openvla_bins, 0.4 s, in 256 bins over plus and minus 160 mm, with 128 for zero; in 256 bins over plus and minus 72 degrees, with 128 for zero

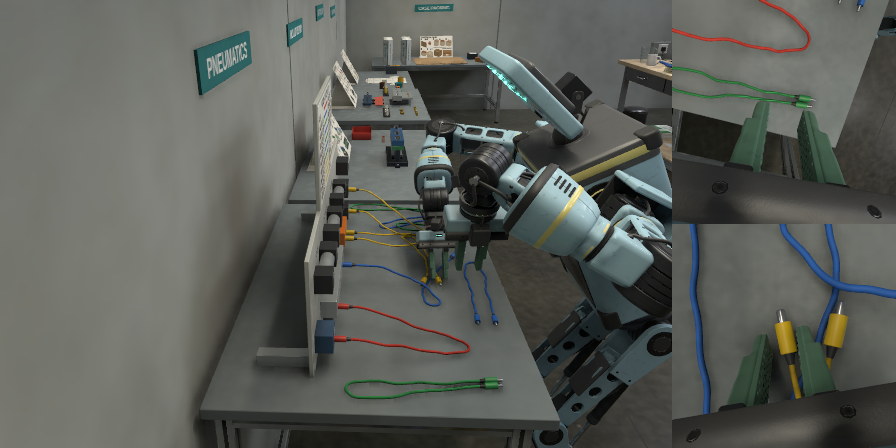R 286 140 1494, 3 99 -11, -100 3 -2, 23. L 251 73 1018, 2 79 62, 100 -1 -2, 26. Base. Camera 761, -2 -91 -40

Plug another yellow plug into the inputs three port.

128 134 130 128 128 128 52 128 128 128 128 128 128 59 128 128 128
